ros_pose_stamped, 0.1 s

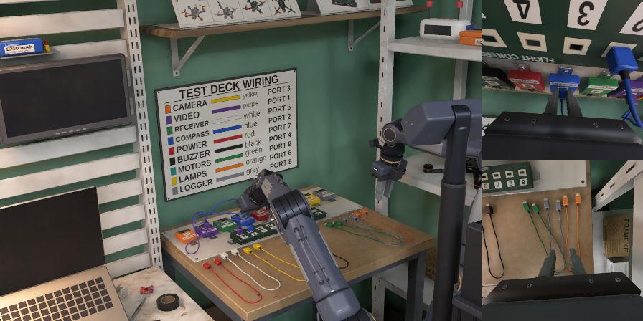R 423 -261 130, 21 0 -98, 0 -100 0, 27. L 744 61 43, 70 0 -72, 0 100 0, 15. Base. Camera -767 988 821, 81 -49 -32, -53 -84 -5
right_pose: {position: {x: 0.4232, y: -0.2608, z: 0.1302}, orientation: {x: -0.995, y: 0.001, z: -0.104, w: 0.001}}
right_gripper: {position: 0.0265}
left_pose: {position: {x: 0.7438, y: 0.0614, z: 0.0426}, orientation: {x: -0.002, y: 0.926, z: 0.000, w: 0.376}}
left_gripper: {position: 0.0150}
base: {forward: 0.0000, left: 0.0000, turn_left: 0.000}

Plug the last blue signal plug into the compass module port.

right_pose: {position: {x: 0.4239, y: -0.2606, z: 0.1301}, orientation: {x: -0.995, y: 0.001, z: -0.103, w: 0.000}}
left_pose: {position: {x: 0.7436, y: 0.0609, z: 0.0300}, orientation: {x: -0.001, y: 0.931, z: 0.001, w: 0.366}}
left_gripper: {position: 0.0000}
base: {forward: 0.0001, left: -0.0001, turn_left: 0.000}
